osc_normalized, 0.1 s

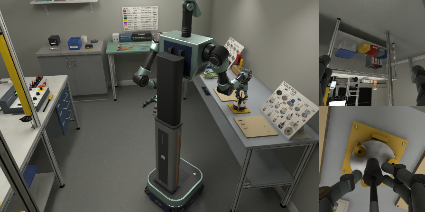R 547 -250 961, 1 -1 -100, 31 95 0, 31, tips 0 -25 145, 12 23 146, -12 23 147. L -27 299 881, -76 10 -65, -14 -99 0, 126, tips 0 75 145, 12 -74 147, -12 -74 147. Base. Camera -1155 -889 1964, 61 58 -54, 68 -73 -1

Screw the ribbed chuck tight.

[-0.002, -0.001, 0.000, 0.000, 0.000, 0.114, 0.65, 0.000, 0.016, 0.000, 0.000, -0.016, 0.000, 0.000, -0.016, 0.000, 0.000, 0.000, 0.000, 0.000, 0.000, 0.000, -1.00, 0.000, 0.000, 0.000, 0.000, 0.000, 0.000, 0.000, 0.000, 0.000, 0.000, 0.000, 0.000]
